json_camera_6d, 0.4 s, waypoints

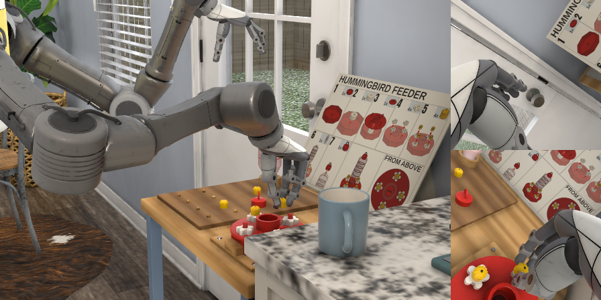R 109 95 1304, 1 97 25, 70 -19 69, 9, tips 16 38 134, 26 64 135, 6 62 135, -11 46 60. L 36 -254 1773, 13 84 52, -96 23 -13, 104, tips 9 10 133, 25 -112 135, 6 -113 135, -11 -113 131. Base. Camera 508, -1 -97 -25
{"right": {"position": [0.109, 0.095, 1.304], "rotation": [-0.710, -0.171, 0.683, 0.704, -0.188, 0.685], "gripper": 0.009, "thumb": [0.016, 0.038, 0.134], "index": [0.026, 0.064, 0.135], "middle": [0.006, 0.062, 0.135], "ring": [-0.011, 0.046, 0.060]}, "left": {"position": [0.036, -0.254, 1.773], "rotation": [0.228, 0.489, -0.842, -0.965, 0.231, -0.127], "gripper": 0.104, "thumb": [0.009, 0.010, 0.133], "index": [0.025, -0.112, 0.135], "middle": [0.006, -0.113, 0.135], "ring": [-0.011, -0.113, 0.131]}, "base": [0.000, 0.000, 0.000]}

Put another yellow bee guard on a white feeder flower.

{"right": {"position": [0.103, 0.112, 1.238], "rotation": [-0.710, -0.172, 0.683, 0.705, -0.182, 0.686], "gripper": 0.000, "thumb": [0.017, 0.049, 0.131], "index": [0.025, 0.059, 0.134], "middle": [0.007, 0.058, 0.133], "ring": [-0.011, 0.046, 0.061]}, "left": {"position": [0.036, -0.254, 1.774], "rotation": [0.227, 0.483, -0.846, -0.965, 0.228, -0.129], "gripper": 0.104, "thumb": [0.009, 0.010, 0.133], "index": [0.025, -0.112, 0.135], "middle": [0.006, -0.113, 0.135], "ring": [-0.011, -0.113, 0.131]}, "base": [0.000, 0.000, 0.001]}
